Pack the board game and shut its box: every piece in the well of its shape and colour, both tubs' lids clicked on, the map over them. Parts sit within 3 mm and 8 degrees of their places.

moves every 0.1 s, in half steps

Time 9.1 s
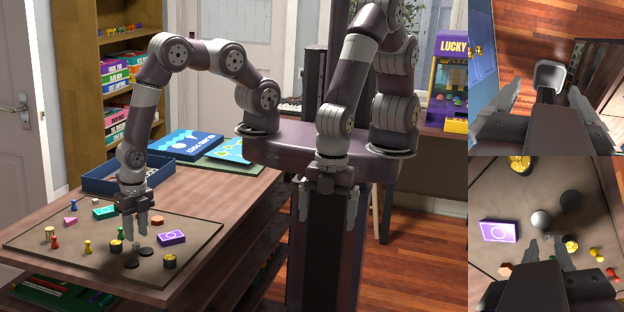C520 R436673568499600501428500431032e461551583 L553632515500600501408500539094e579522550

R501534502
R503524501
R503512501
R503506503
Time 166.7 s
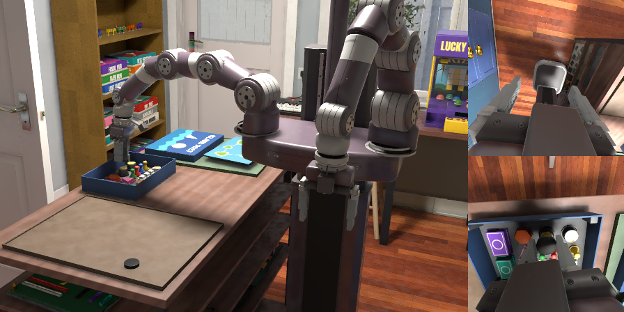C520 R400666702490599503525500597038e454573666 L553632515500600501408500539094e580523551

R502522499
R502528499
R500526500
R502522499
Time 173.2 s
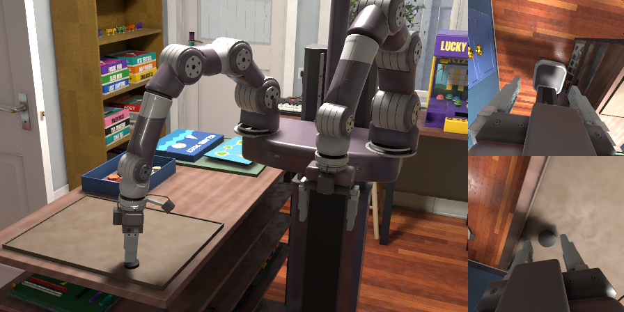C520 R436673546489599498478500598055e469557573 L553632515500600501408500539094e580523551

R501532502
R503522503
R503512501
R503506501
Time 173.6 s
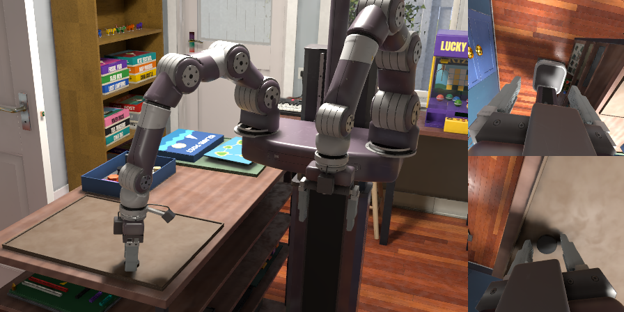C520 R436679546489599498478500598055e468562572 L553632515500600501408500539094e580523551

hold
hold
R503498501500500500460
R503498501500500500460
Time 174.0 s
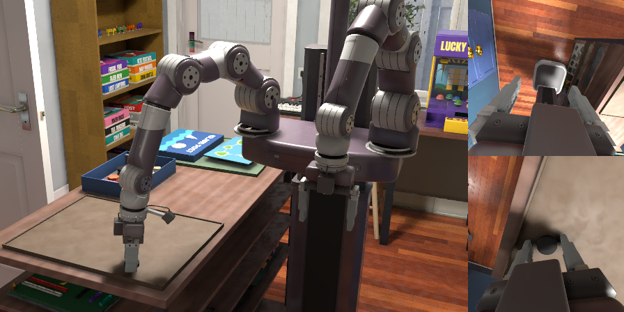C520 R436679546489599498478500598047e468562572 L553632515500600501408500539094e580523551

R503498501500500500460
R501498502500500500490
R501498502500500500490
R503498501500500500490
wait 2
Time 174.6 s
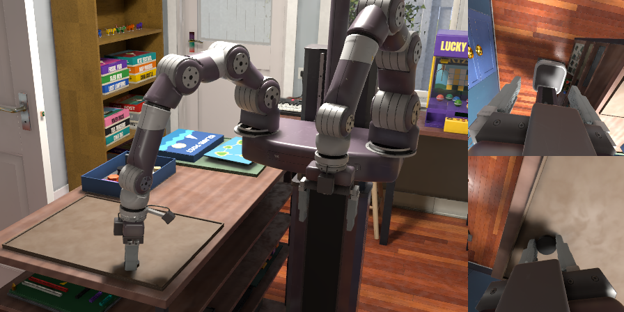C520 R436679546489599498478500598038e468562572 L553632515500600501408500539094e580523551

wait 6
R503496503
hold
hold
hold
R500474500
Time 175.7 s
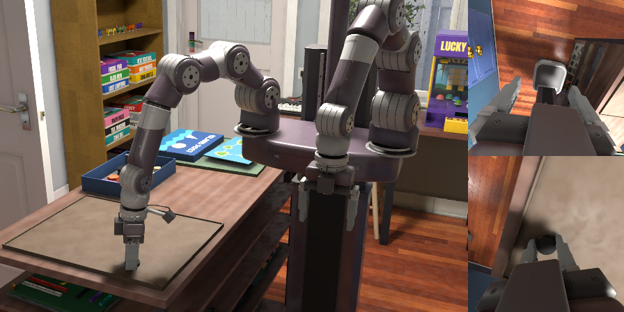C520 R436679546489599498478500598038e468562572 L553632515500600501408500539094e580523551

R501446502
R499418513
R498408533500502500500
R491420564500506500500
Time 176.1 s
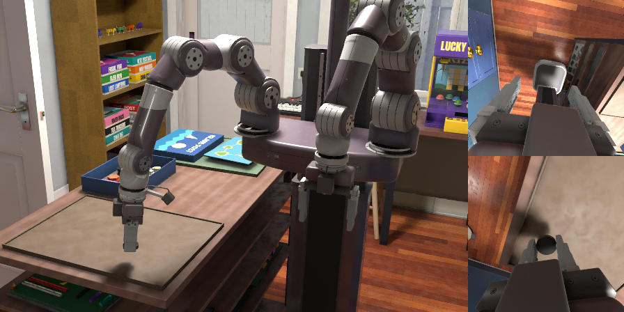C520 R435665549489599497478501598038e471550577 L553632515500600501408500539094e580523551

R486444589502510499500
R482470606502512499500
R480486611502512499500
R481496615502510499500
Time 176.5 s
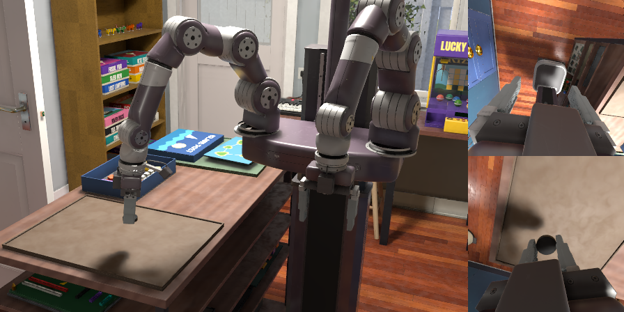C520 R432657569489599498486501599038e469541590 L553632515500600501408500539094e580523551

R483500614502510499500
R483500614502512499500
R481500615503512501500
R482498617503512501500
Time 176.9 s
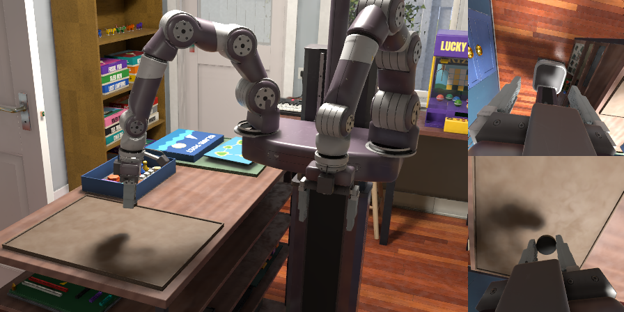C520 R427658592489599499493501600038e465539603 L553632515500600501408500539094e580523551

R482498617501512502500
R481498615500512500500
R481500615502510499500
R481500615502510499500
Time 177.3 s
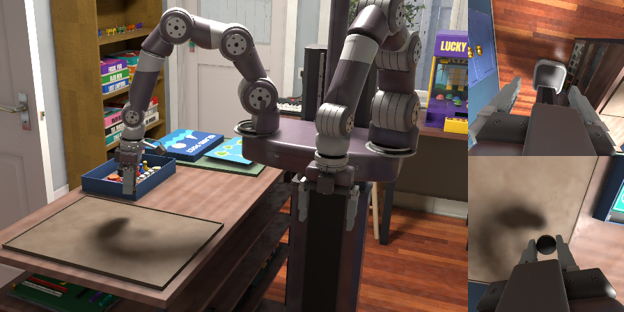C520 R423658616489599499501501600038e462539618 L553632515500600501408500539094e580523551

R481500615503512501500
R481498615503512501500
R484500616503512501500
R481498615503510501500
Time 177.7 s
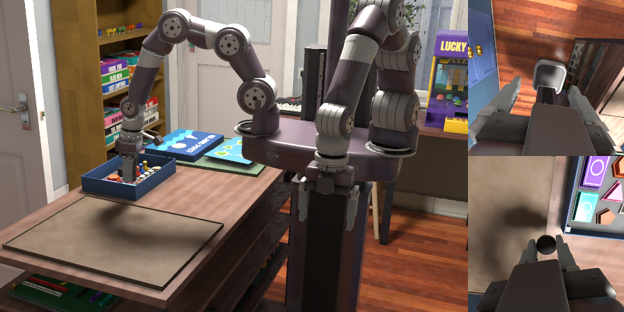C520 R419658639489599501509500600038e460541632 L553632515500600501408500539094e580523551

R481500615502510499500
R481500615500512500500
R480500616501512502500
R481500615503512501500
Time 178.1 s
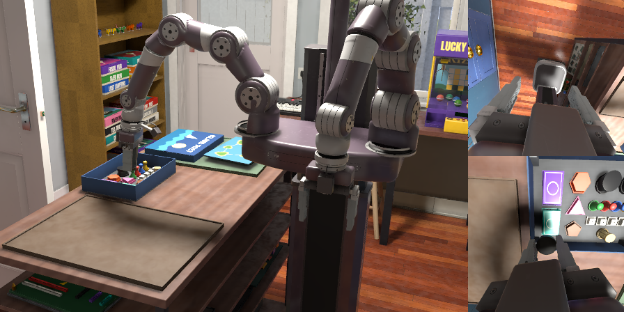C520 R415658663489599501517501599038e460545645 L553632515500600501408500539094e580523551

R481498615503512501500
R481498615503512501500
R480500616503510501500
R480502616502510499500
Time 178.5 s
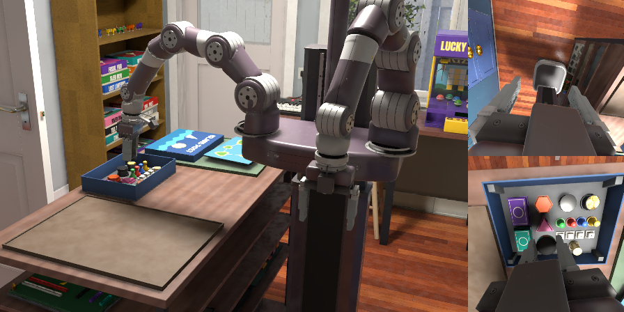C520 R410658686489599503524500597038e459553658 L553632515500600501408500539094e580523551

R481506615500512500500
R481514615501512502500
R483522608503510501500
R487532581503508501500
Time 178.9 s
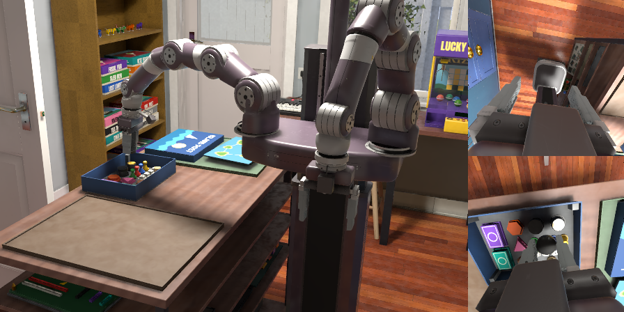C520 R406660709490600503532500595038e458569669 L553632515500600501408500539094e580523551

R492538551503506501500
R497526525
hold
hold
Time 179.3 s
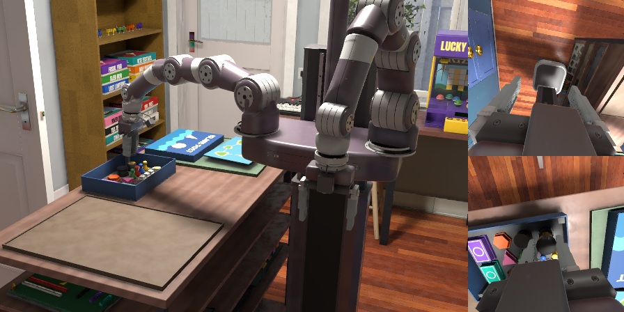C520 R405666716490599504534500594038e458579673 L553632515500600500408500539094e580523551

hold
R502500499
hold
R502506499
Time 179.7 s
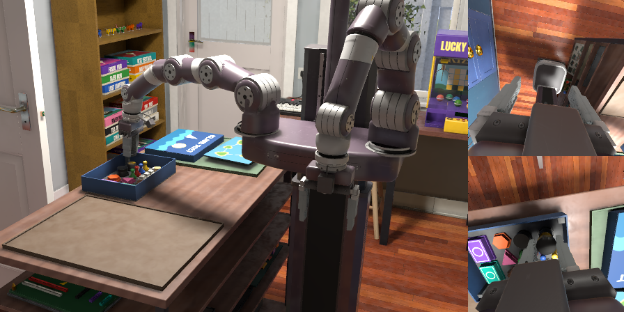C520 R405666716490599504534500594038e458579673 L553632515500600501408500539094e580523551

R501514497
R503524497
R503528497
R502526499
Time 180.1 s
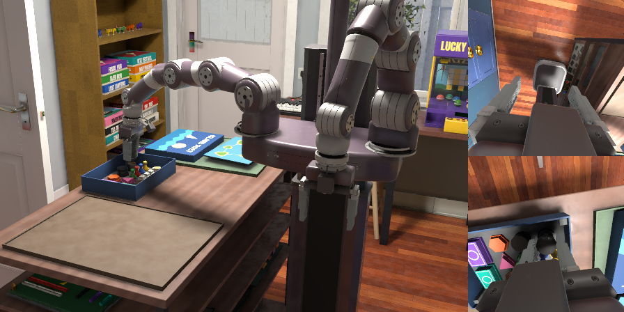C520 R405671716490599504534500594038e458583673 L553632515500600501408500539094e580523551

R502520499
R502514499
R502508499
R502508499
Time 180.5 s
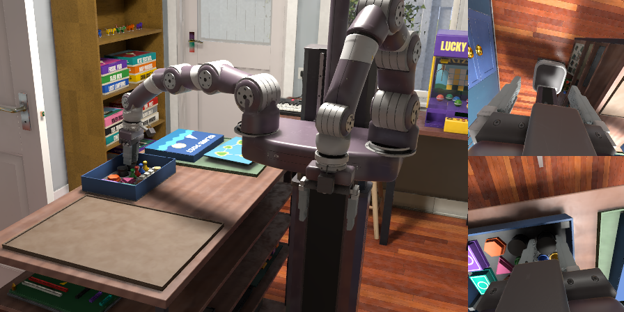C520 R405674716490599504534500594038e458587673 L553632515500600501408500539094e580523551

R502514499
R502520499
R502524499
R502522499
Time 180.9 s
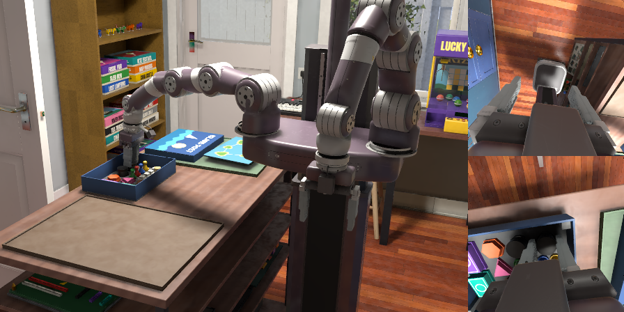C520 R405676716490599504534500594038e458589673 L553632515500600501408500539094e580523551

hold
hold
hold
R504506499
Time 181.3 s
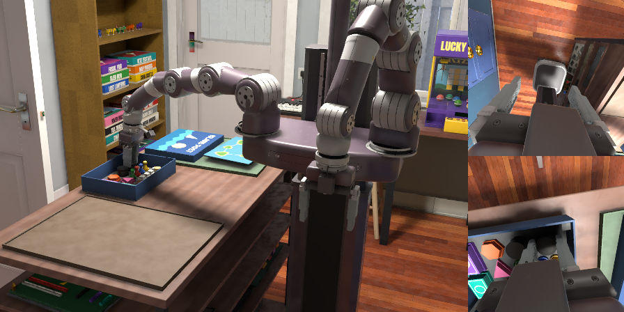C520 R405676716490599505534499594038e458589673 L553632515500600501408500539094e580523551

R504502499500500500510
R504502499500500500509
hold
hold
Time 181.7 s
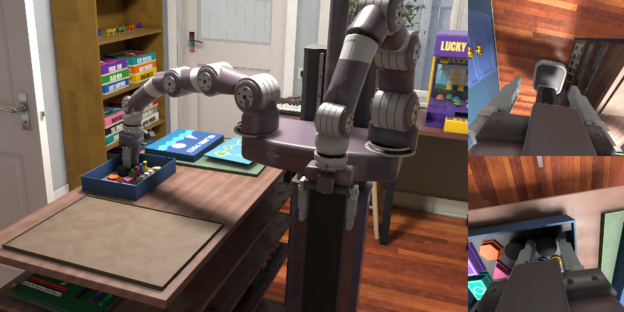C520 R405677716490599504534499594047e458589673 L553632515500600500408500539094e580523551

hold
hold
hold
hold
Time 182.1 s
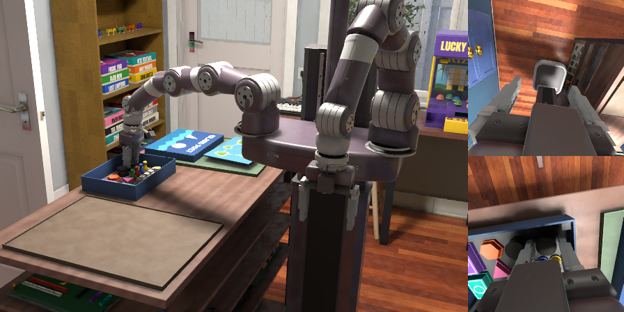C520 R405677716490599504534499594047e458588673 L553632515500600501408500539094e580523551

hold
hold
R503496497
R502496495
hold
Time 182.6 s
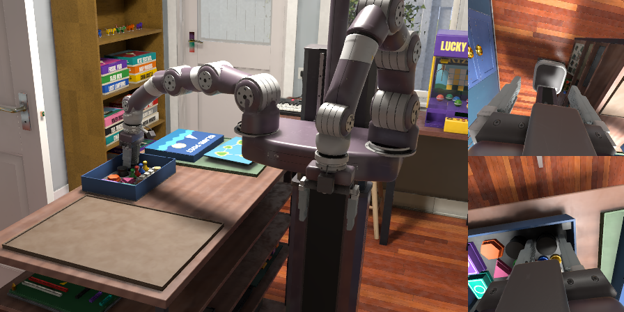C520 R405676716490599505534499594047e458588673 L553632515500600501408500539094e580523551

hold
hold
R502474499
R503448497
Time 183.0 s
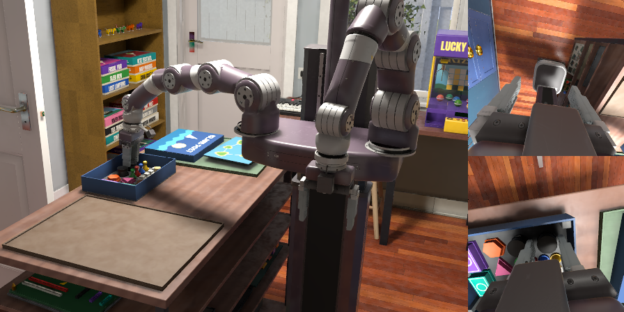C520 R405673716490599505534499594047e458586672 L553632515500600500408500539094e580523551

R504422483501496502500 L499502496
R508416460501490502500 L491506495498500501500
R512434428500484504500 L482512492494502502500
R517464403500478504460 L475516491493502503460
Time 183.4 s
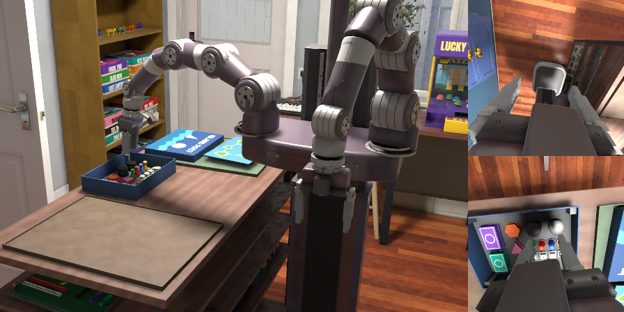C520 R407660706487599504526499596047e459566668 L550634514500600498408501540094e579524551

R519486387500474504460 L472518490493502505460
R519494385500472506460 L470518490493502505460
R519498385500472506486 L471518492493502505460
R519500385500474504500 L473518491493502503460
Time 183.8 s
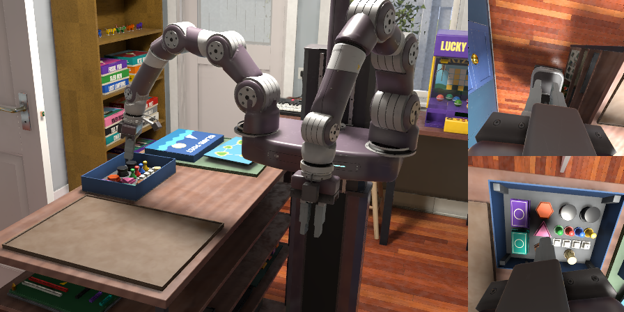C520 R410659682482598503507499600000e461552657 L544638512497600493409500541009e575527549

R520500384498474505500 L472518490493502503480
R521500386499472507500 L472518490493502505500
R519500387499472507500 L470516490491502506500
R519502385498472505500 L471518492491502506500
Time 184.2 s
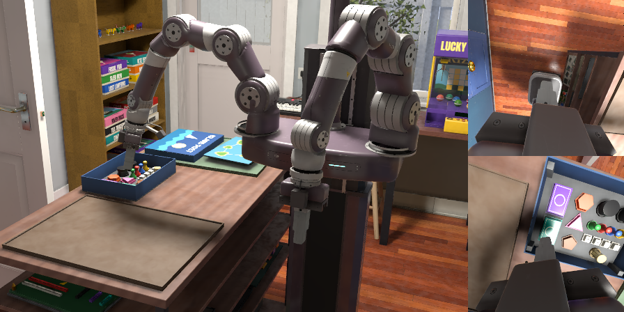C520 R414659659477597499489498599000e462546646 L537642510495599488409500542000e571530548

R519500385496474506500 L471518492493500505500
R519500385497474508500 L473518491493502505500
R519500385497472508500 L473516491493502503500
R520500384496472506500 L473516491493502503500
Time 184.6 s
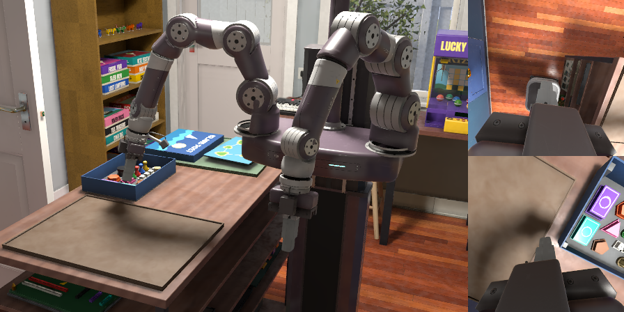C520 R417659635473596493470499595000e466544633 L531646508493598483410501543000e567534547

R519500385496472506500 L471516492493502505500
R519500385496472506500 L471518492491502506500
R519500385494472507500 L471518492491502506500
R519498385494472507500 L472516494493502505500
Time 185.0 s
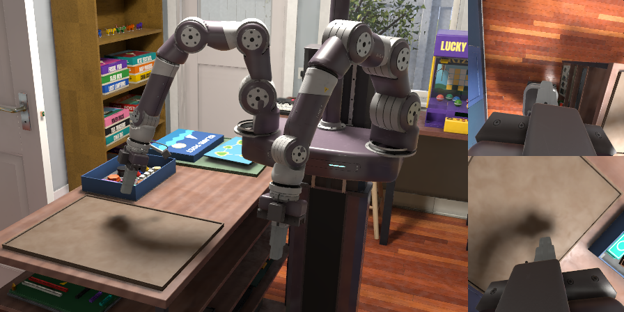C520 R421660611471595486452499588000e472545621 L525650506489597478410500544000e563538547

R520498384494472507500 L474514493493502505500
R520498384493472505500 L473516491493502505500
R520500384493472505500 L474518493493502503500
R519500385493472505500 L471516492493502503500
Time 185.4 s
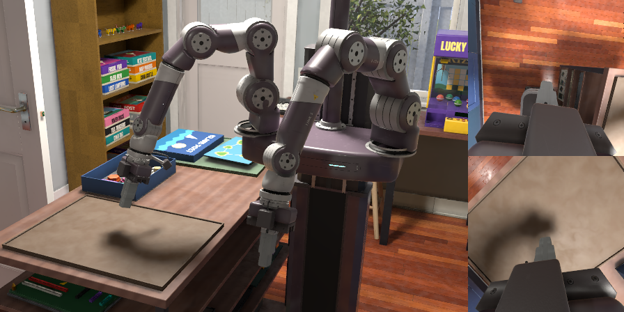C520 R425660587472593478436499577000e477548611 L518653504487596474411500545000e559543546

R520498384493472505500 L471516492491502506500
R521498386493472505500 L471516492491502506500
R520498384493472505500 L472514494493502505500
R520498384493474505500e501514448 L474514493493502505500
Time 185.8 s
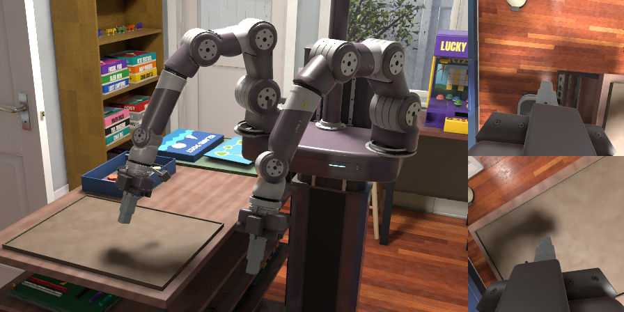C520 R429660564474592469423499564000e479551602 L512657503484594469411500546000e556548547

R520498384491474506500 L473516491493502505500
R522498388491472506500 L473516491493502505500
R518496405493476503500 L479512496493502503500
R514496428494482502500 L484508498
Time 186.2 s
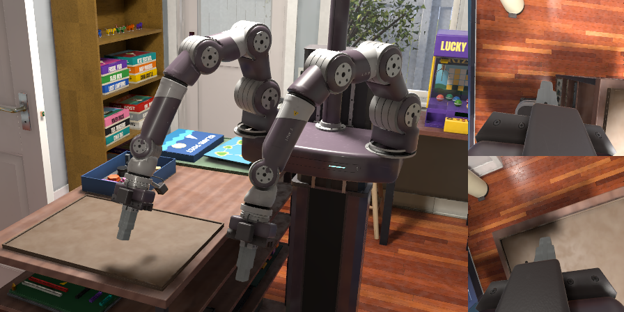C520 R432661543477590462413499550000e480554592 L507661501482592465412501548000e554554548

R508496460 L491502499497500503500
R504496483
L503498501
R503498501 L504498500500500500500
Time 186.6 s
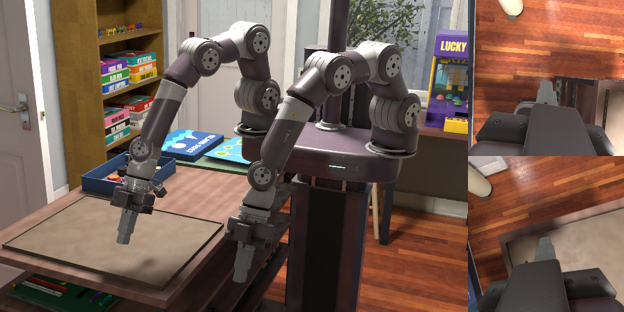C520 R433660539478589460412499548000e480555590 L506661501480591464412500547000e554556548

hold
hold
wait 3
R503498503 L505496502
hold
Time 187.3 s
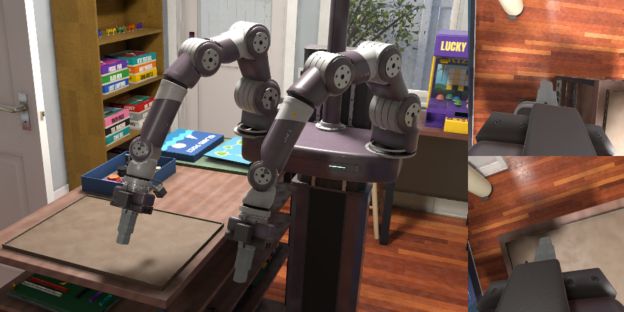C520 R433661539478589460412499548000e480555590 L506661501481591464412500548000e554555548

hold
hold
B499501497
B496503487
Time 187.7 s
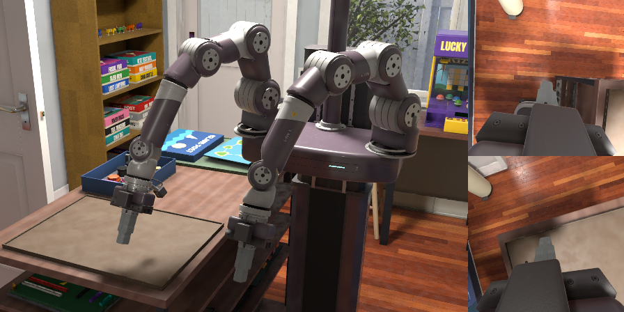C520 R433661540477589460412499548000e480555590 L506661501481591464412500548000e554555548

B492506472
B487509457
R504494505 L504496505 B484512445
B481514435
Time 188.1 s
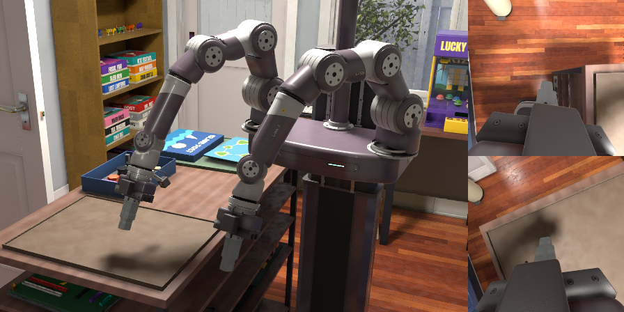C520 R430660562472589464419499559000e483555603 L497661514476591467419500559000e551555553

B479516428
B478517424
B479517424
B479516427
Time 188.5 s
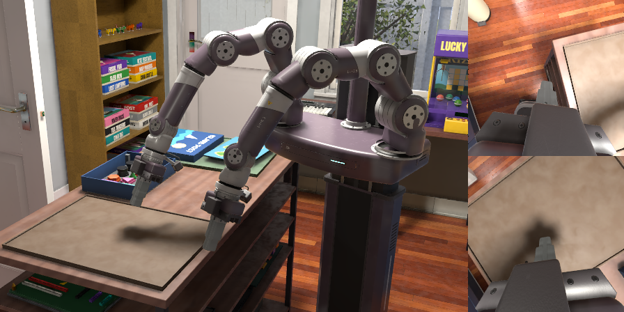C520 R431660598465589470434499575000e491555626 L486661537469591473434500575000e548555563

B481514434
B484512444
B487510455
B491507469
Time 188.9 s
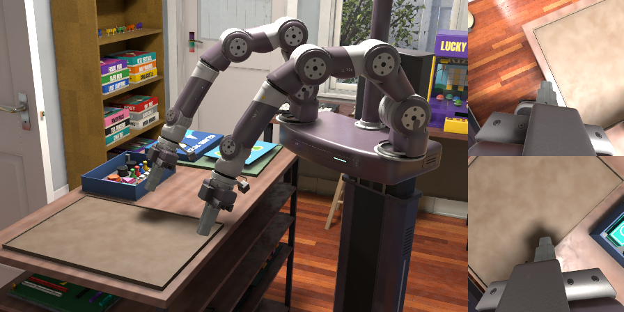C520 R437660623461589476446499584000e501555643 L482661554466591478446500584000e547555571

B495503484
B498500491
B497497484
B494495469
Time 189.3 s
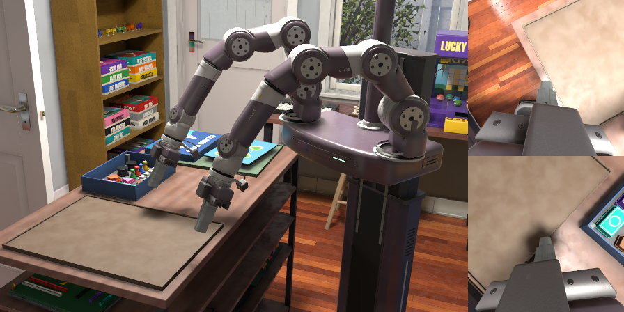C520 R438661631460589478450499587000e504555648 L480661559465591480450500587000e546555574

B490494454
B487493442
B486492433
B485491427
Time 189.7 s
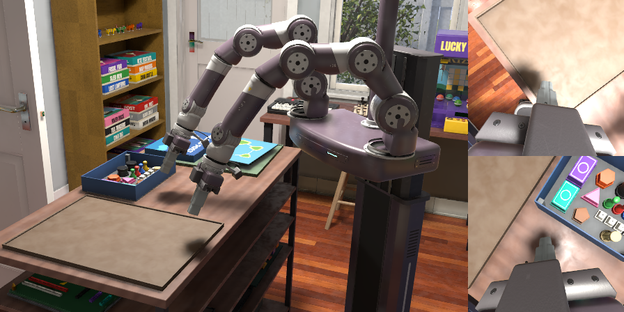C520 R444660664457589485466499594000e511555667 L473661586462591486466500594000e541555587

B484490424
B484490424
B485491428
B486492435
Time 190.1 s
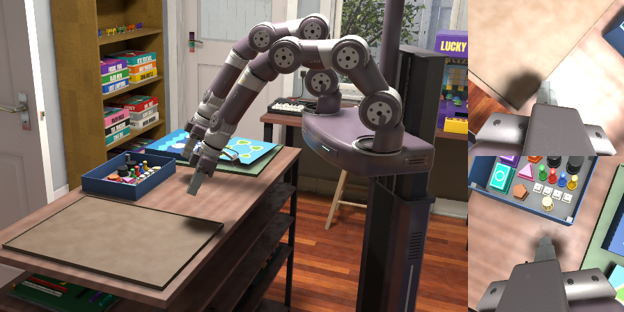C520 R458661701455589494487500599000e525555690 L470661619460591494487500599000e537555606

B488493446
B491495459
B495497473
B498498487
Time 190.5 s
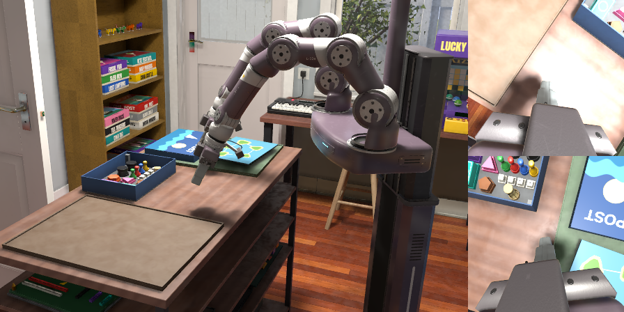C520 R469660718454589499497499600000e535555702 L472661636459591499497500600000e536555617

B500497490
B500495481
B500491465
B500487451
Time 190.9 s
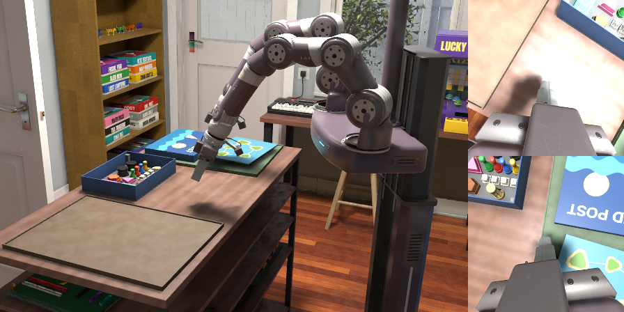C520 R474660730454589503505499600000e539555708 L471661647459591502504500600000e535555623

B500484440
B499483431
B499481426
B499481424
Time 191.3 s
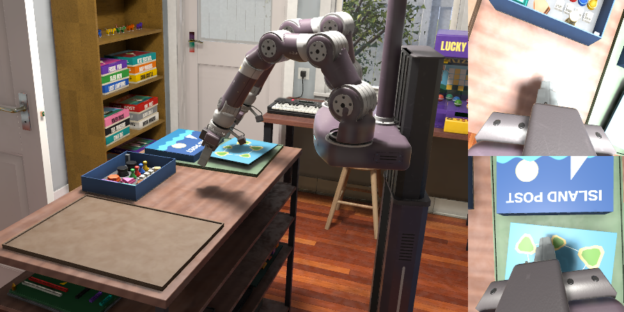C520 R494661761456589512524499597000e553555726 L475661681461591510524500597000e532555643

B499481426
B499483430
B500484438
B500487449
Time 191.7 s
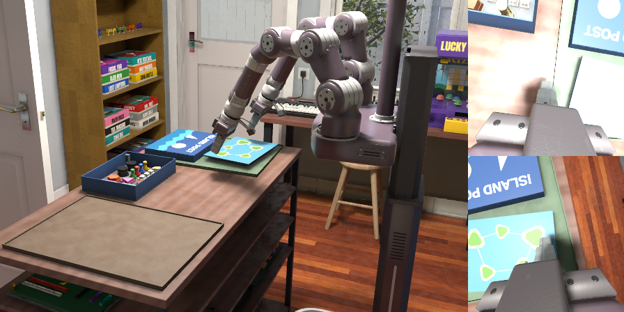C520 R519661787459589520543500590000e571555742 L485661712463591517542500591000e534555665

B500490462
B500494476
hold
hold
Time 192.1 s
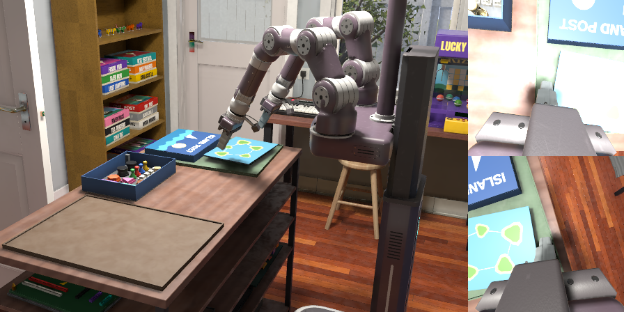C520 R528660794460589522548499588000e578555747 L489661721464591519548500588000e536555673

hold
hold
hold
R499522498 L505522502
